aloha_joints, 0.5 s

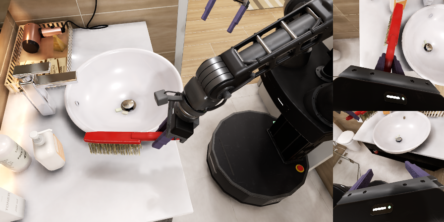R joints 32 -34 2 146 33 47 94, 358 -236 1017, 54 41 -74, 55 -83 -6, 110. L joints -44 39 -53 92 19 36 151, 662 182 971, 45 -3 -89, -27 -96 -10, 22. Torso joints 522. Camera 708 469 1535, -13 -55 -82, -98 20 2
[-0.774, 0.673, -0.930, 1.597, 0.340, 0.635, 2.629, 0.20, 0.554, -0.601, 0.034, 2.557, 0.575, 0.823, 1.632, 1.00, 0.522]

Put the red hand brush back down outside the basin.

[-0.575, 0.699, -0.794, 1.758, 0.539, 0.297, 2.613, 0.00, 0.554, -0.602, 0.034, 2.557, 0.574, 0.823, 1.632, 1.00, 0.523]
